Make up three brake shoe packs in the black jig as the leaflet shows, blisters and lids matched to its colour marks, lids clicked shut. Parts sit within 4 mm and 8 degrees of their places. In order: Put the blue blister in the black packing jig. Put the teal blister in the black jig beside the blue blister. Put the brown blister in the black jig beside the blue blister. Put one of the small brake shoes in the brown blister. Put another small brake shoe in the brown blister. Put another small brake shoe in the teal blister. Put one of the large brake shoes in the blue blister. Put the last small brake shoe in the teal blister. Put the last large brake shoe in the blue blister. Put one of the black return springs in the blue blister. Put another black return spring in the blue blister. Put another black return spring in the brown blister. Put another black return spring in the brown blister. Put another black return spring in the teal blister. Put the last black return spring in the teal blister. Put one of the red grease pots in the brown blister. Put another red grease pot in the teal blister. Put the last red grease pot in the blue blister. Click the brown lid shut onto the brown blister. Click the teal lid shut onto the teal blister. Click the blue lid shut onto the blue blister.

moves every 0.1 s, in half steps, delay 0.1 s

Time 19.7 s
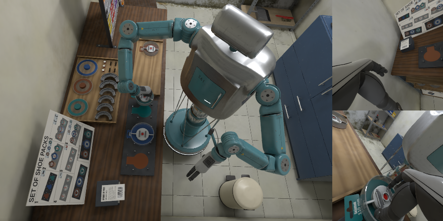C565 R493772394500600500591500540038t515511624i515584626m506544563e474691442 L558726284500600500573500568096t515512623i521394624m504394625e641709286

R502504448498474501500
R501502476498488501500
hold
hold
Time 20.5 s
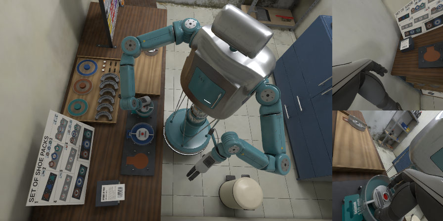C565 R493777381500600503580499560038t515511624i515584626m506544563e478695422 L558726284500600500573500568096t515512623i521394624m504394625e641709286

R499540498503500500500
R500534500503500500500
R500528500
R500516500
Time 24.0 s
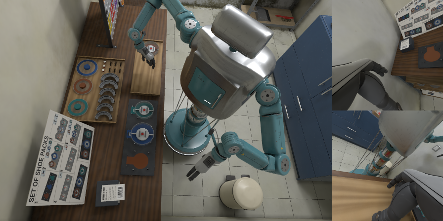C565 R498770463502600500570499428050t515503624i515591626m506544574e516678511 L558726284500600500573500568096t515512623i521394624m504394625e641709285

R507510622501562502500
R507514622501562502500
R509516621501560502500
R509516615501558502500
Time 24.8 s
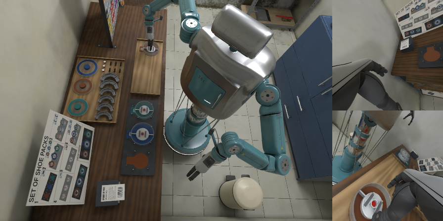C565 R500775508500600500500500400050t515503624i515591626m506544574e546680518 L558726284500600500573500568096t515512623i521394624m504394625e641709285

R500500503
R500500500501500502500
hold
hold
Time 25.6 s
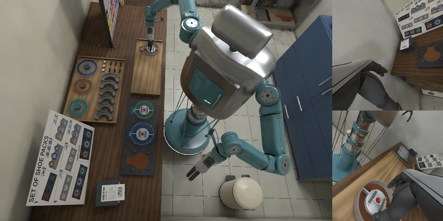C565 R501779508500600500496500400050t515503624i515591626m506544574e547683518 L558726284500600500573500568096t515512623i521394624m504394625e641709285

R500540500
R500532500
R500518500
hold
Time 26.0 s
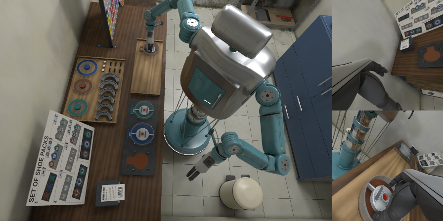C565 R501787508500600500496500400050t515503624i515591626m506544574e546690517 L558726284500600500573500568096t515512623i521394624m504394625e641709285

Rt500501500i500501500
Rt500506500i500497500m500500499
Rt501510500i501493500m500500497
Rt501510500i501492500
Rt501509500i501491500m500500497
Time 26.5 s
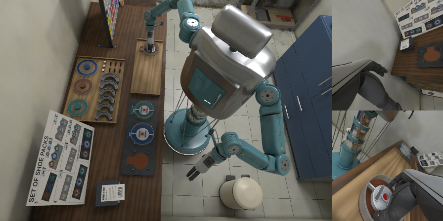C565 R501787508500600500496500400043t515508624i515588626m506544572e545690517 L558726284500600500573500568096t515512623i521394624m504394625e641709285

Rt500509500i500491500m500500497
Rt500510500i500491500m500500497
Rm500500497
R500498500m500500497
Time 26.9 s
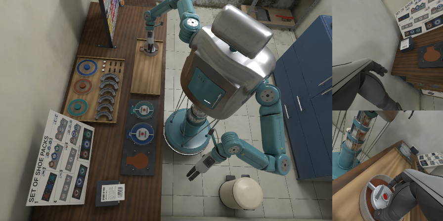C565 R501787508500600500496500400040t515510625i515586626m506544568e545690517 L558726284500600500573500568096t515512623i521394624m504394625e641709285

R500484500i501492500m500500497
R499466496
R495442478m500500497e507446505
R488428453e508434504
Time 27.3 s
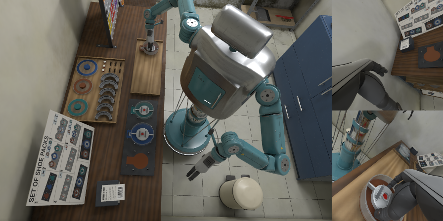C565 R500782508500600500496500400038t515511625i515585626m506544565e546687518 L558726284500600500573500568096t515512623i521394624m504394625e641709285

R478448421
R471476396
R467490384
R467492381
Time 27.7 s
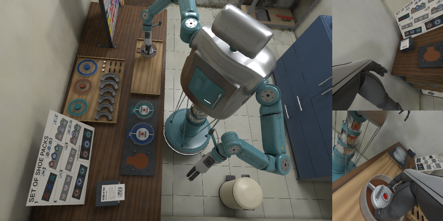C565 R496773489500600500496500400038t515511625i515585626m506544563e545677518 L558726284500600500573500568096t515512623i521394624m504394625e641709286

R468492380
R468492380t501508499i500491499m500501499e419486485
R471494380
R471494380
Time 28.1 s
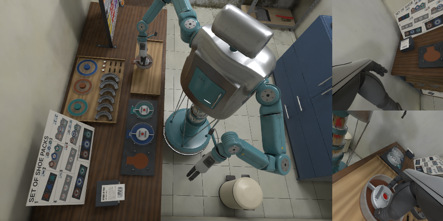C565 R489771463500600500496500400038t515511625i515585625m506545563e531673516 L558726284500600500573500568096t515512623i521394624m504394625e641709286

R474494380500500500500
R478494379
R482496377
R485496374
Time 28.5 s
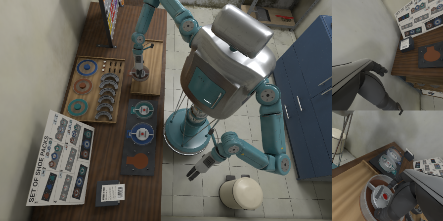C565 R484770437500600501496501400038t515511624i515584625m506545562e510672507 L558726284500600500573500568096t515512623i521394624m504394625e641709286

R488496375
R487498377
R488498379
R490498378498500501500
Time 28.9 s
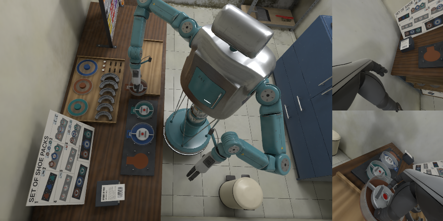C565 R482770410500600501496501400038t516511624i515584625m506545562e494682495 L558726284500600500573500568096t515512623i521394624m504394625e641709286

R494500377
R496500376e450550404
R499502376
R500502378
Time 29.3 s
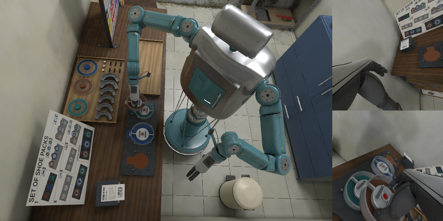C565 R481770380500600500497500400038t516511624i515584625m506545562e481696471 L558726284500600500573500568096t515512623i521394624m504394625e641709285

R506502378
R507502377
R510504377
R513504378
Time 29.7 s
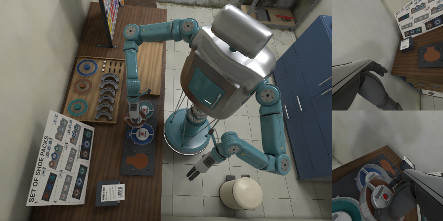C565 R482771357500600500496500400038t516511624i515584625m506545562e477703453 L558726284500600500573500568096t515512623i521394624m504394625e641709285

R516506378e509518383
R516506378e518512381
R516506378e531510381
R517506380t499509499i501492500e542508382
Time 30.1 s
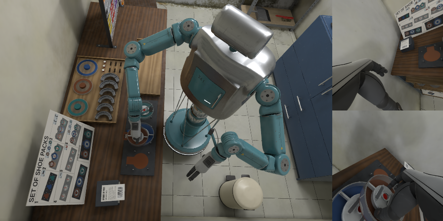C565 R486772330500600501496501400038t516511624i515584625m506545562e480707427 L558726284500600500573500568096t515512623i521394624m504394625e641709285

R518508384e553504384
R514508392
R509504419
R506502449
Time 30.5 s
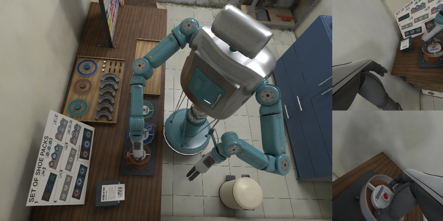C565 R490773306501600501496501400038t514512624i515585625m506545562e491708402 L558726284500600500573500568096t515512623i521394624m504394625e641709285

R501502476
hold
hold
Rt502508500
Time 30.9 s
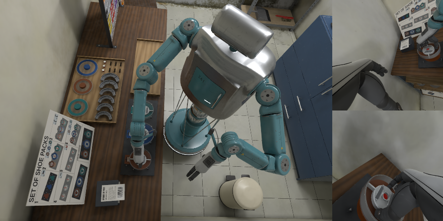C565 R491773301500600500496500400038t514512624i515585625m506545562e497708395 L558726284500600500573500568096t515512623i521394624m504394625e641709286

R498502501
R498512501
R498522504500502497500
R498532504501502494500
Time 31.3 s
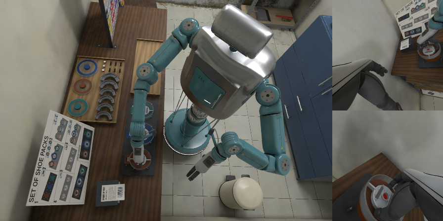C565 R491775302500600500496500400038t516512624i515584625m506545562e498708395 L558726284500600500573500568096t515512623i521394624m504394625e641709286

R495538504501502494500
R498536504
R500528500499500498500
R500524500
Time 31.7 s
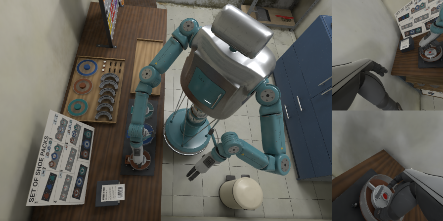C565 R490783302504600500495500400038t516512625i515584625m506545562e502713393 L558726284500600500573500568096t515512623i521394624m504394625e641709286

R500520500
R500512500
hold
hold
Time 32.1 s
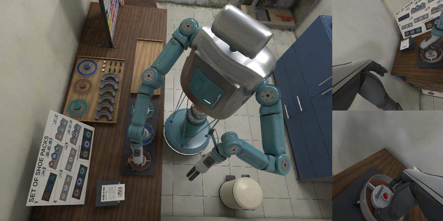C565 R490786302504600500495500400038t516512625i515584625m506545562e504714392 L558726284500600500573500568096t515512623i521394624m504394625e641709286

hold
Rt500504500i500496500
Rt501500500i500500501
Rt500499500i500501500
Rt500498500i500501500
Rt500498500i500502500
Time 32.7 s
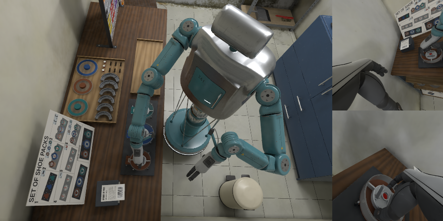C565 R490786302504600500495500400040t516510625i515586626m506545562e504714392 L558726284500600500573500568096t515512623i521394624m504394625e641709286

Rt500497500i500503500
Rt500496500i500503500
Rt500496500i500501500m500499502
R500490500m500499507
R500472500m500499509
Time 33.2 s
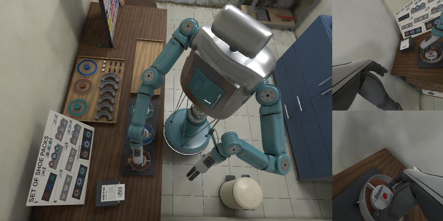C565 R490786302504600500495500400046t516506625i515589626m506545562e504714392 L558726284500600500573500568096t515512623i521394624m504394625e641709286

R500442500t499499500m500499507
R500410500m500500505e452456523
R500406500m500500503e456452519
R500428500
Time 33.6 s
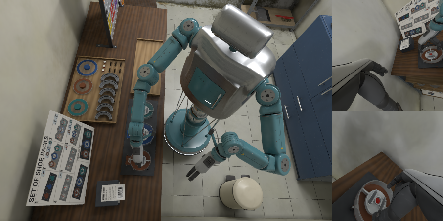C565 R490774302504600500495500400046t515505625i515589626m506543572e497709395 L558726284500600500573500568096t515512623i521394624m504394625e641709286

R500458500
R500482500m500500501
hold
hold
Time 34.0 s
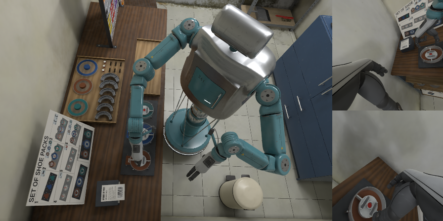C565 R490763302504600500495500400047t515505625i515589626m506543574e493703397 L558726284500600500573500568096t515512623i521394624m504394625e641709286

R500500500
hold
B500502505
B500509518
B500519535
B500528550
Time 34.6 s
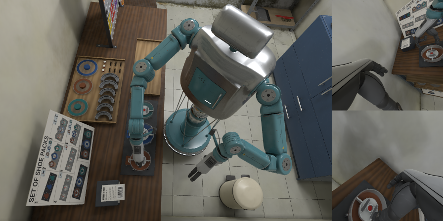C565 R495763297504600500499500400047t515505625i515589626m506543574e496704389 L564726281500600500571500571096t515512623i521394624m504394625e650709285

B500532559
B499532559
B499528552
B500521539
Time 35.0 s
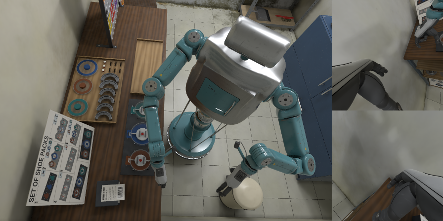C565 R523763273504600501514500401047t515505625i515589626m506543574e507703367 L593726268500600500559500581096t515512623i521394624m504394625e674709286

B500512522
hold
hold
hold
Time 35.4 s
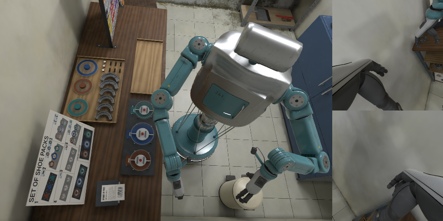C565 R538763263503600501522501402047t515505625i515589626m506543574e515703356 L608726263500600500553500585096t515512623i521394624m504394625e687709288

hold
hold
hold
hold
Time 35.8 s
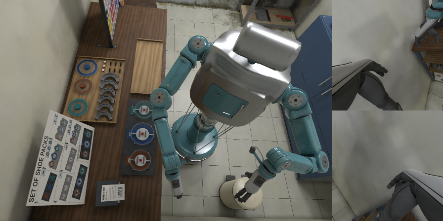C565 R537763264504600501522500402047t515505625i515589626m506543574e514703356 L607726264500600500553500585096t515512623i521394624m504394625e686709288

hold
Rt500498500i500502500
Rt500493500i500508500
Rt500487499i500513499
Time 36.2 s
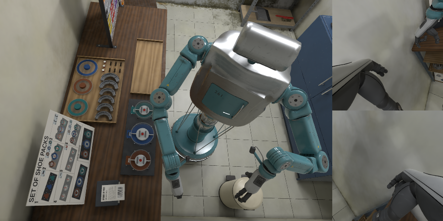C565 R537763264504600501522500402048t515504625i515590626m506543574e514704356 L607726264500600500553500585096t515512623i521394624m504394625e687709288

Rt500486499i500513498
Rt500490498i500509498
Rt500495499
hold
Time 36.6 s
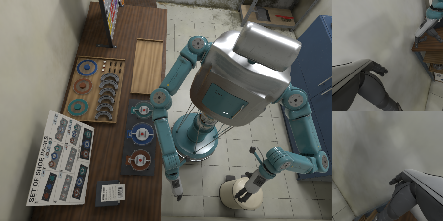C565 R537763264504600501522500402070t515489623i515605624m506543574e515703356 L607726264500600500553500585096t515512623i521394624m504394625e687709288

hold
R487502510500502500500t500507501i500497501
R469504522t500512501i500492502
R441508542500504500500t500512501i500489502
R421508558500508500500t500511499i500488501
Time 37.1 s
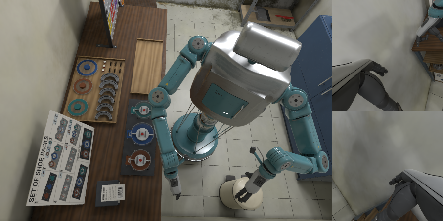C565 R533764267504600501521500402060t515497624i515601625m506543574e509704361 L607726264500600500553500585096t515512623i521394624m504394625e687709288

R407510569500510500500t500511493i500488495
R403512571500510500500t500513484i500490490e439498574
R403512574501508502500t501510484i501489484
R404510576501510502500t500508488i501490486
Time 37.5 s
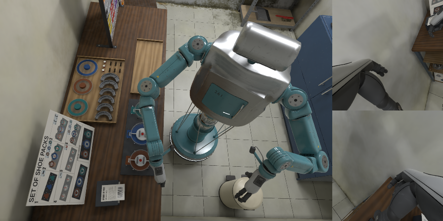C565 R515766279503600500514500401039t515510618i515586621m506543574e498705373 L607726264500600500553500585096t515512623i521394624m504394625e687709288

R406508577500510500500t501510495i501490492
R408508580500508500500t501510498i501490497
R412506585500508500500t501511500i501489500
R414504588501510502500t501508500i501495500e472482578
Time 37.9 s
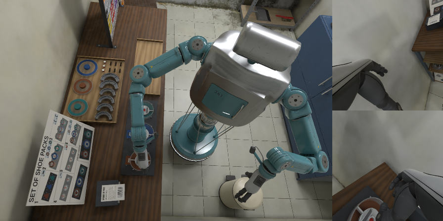C565 R494768296503600500508500400021t517522607i516573608m506543574e489704390 L607726264500600500553500585096t515512623i521394624m504394625e687709288

R418502590501510502500i501495500
R420502592500510500500t501503500i501496500
R424504594500510500500t499494499i500498499
R426502597500510500500t499498499i500495499m500500498
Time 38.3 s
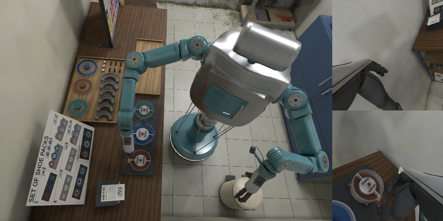C565 R476768315502600500500500400009t518530607i518565608m506543574e484701408 L607726264500600500553500585096t515512623i521394624m504394625e687709288

R429504600501510502500t500501500i500499500m500500501
R433506602503510500500t501503500m500500501
R437510604502508499500t501500500i500500501m500500501
R438512605500508500500t500501499i500497499m500500499
